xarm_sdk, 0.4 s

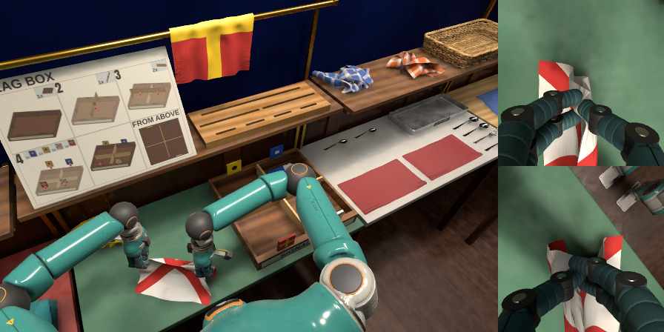R 370 -36 878, -1 0 -100, -79 62 1, 0, tips 0 -4 145, 12 -3 145, -12 4 147. L 495 124 880, 1 0 -100, 79 -61 1, 0, tips 0 5 146, 12 -7 146, -12 -7 146. Base. Camera -80 83 1795, 61 -35 -71, -48 -88 2
right.set_servo_cartesian([370.3, -35.7, 877.6, 179.5, -0.3, -128.1])
right.set_gripper_position(0)
right.move_thumb(0.0, -4.2, 144.6)
right.move_index(11.5, -3.3, 145.2)
right.move_middle(-11.5, 3.7, 146.8)
left.set_servo_cartesian([494.5, 123.8, 879.6, 179.6, 0.0, 52.4])
left.set_gripper_position(0)
left.move_thumb(0.0, 4.9, 145.6)
left.move_index(11.5, -6.7, 146.0)
left.move_middle(-11.5, -6.8, 146.5)
base.move(0.0, 0.0, 0.0)

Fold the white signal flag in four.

right.set_servo_cartesian([398.6, -58.1, 846.6, 179.6, -0.2, -128.1])
right.move_thumb(0.0, 21.5, 127.9)
right.move_index(11.5, -21.6, 133.8)
right.move_middle(-11.5, -18.9, 134.4)
left.set_servo_cartesian([523.1, 103.8, 848.4, 179.4, -0.1, 52.4])
left.set_gripper_position(1)
left.move_thumb(0.0, -22.8, 127.6)
left.move_index(11.5, 14.2, 135.0)
left.move_middle(-11.5, 15.6, 134.3)
base.move(0.2, 0.0, 0.0)
